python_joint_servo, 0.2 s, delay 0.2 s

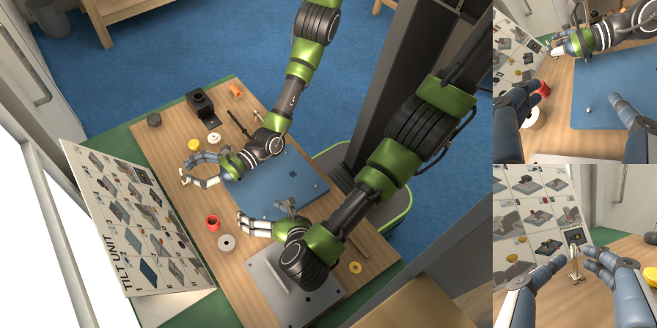R joints -27 16 40 -148 -33 -113, 672 -85 72, 86 -50 -10, -50 -87 0, 22, tips 0 -20 145, 12 19 147, -12 19 147. L joints 11 31 41 37 -112 -42, 582 131 88, 17 -87 -47, -94 -1 -34, 99, tips 0 59 146, 12 -57 147, -12 -57 147. Torso joints 723. Base. Camera 793 457 886, -27 -49 -83, -85 53 -4
right.servo_j([-0.472, 0.288, 0.698, -2.580, -0.578, -1.971])
right.gripper.move(0.022)
right.move_thumb(0.000, -0.020, 0.145)
right.move_index(0.012, 0.019, 0.147)
right.move_middle(-0.012, 0.019, 0.147)
left.servo_j([0.194, 0.538, 0.711, 0.654, -1.956, -0.738])
left.gripper.move(0.099)
left.move_thumb(0.000, 0.059, 0.146)
left.move_index(0.012, -0.057, 0.147)
left.move_middle(-0.012, -0.057, 0.147)
torso.move(0.723)
base.move(0.000, 0.000, 0.000)

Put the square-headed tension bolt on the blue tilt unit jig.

right.servo_j([-0.436, 0.322, 0.640, -2.671, -0.580, -1.892])
right.move_index(0.012, 0.019, 0.146)
right.move_middle(-0.012, 0.019, 0.146)
left.servo_j([0.195, 0.536, 0.715, 0.654, -1.957, -0.738])
left.gripper.move(0.076)
left.move_thumb(0.000, 0.043, 0.147)
left.move_index(0.012, -0.044, 0.148)
left.move_middle(-0.012, -0.044, 0.148)
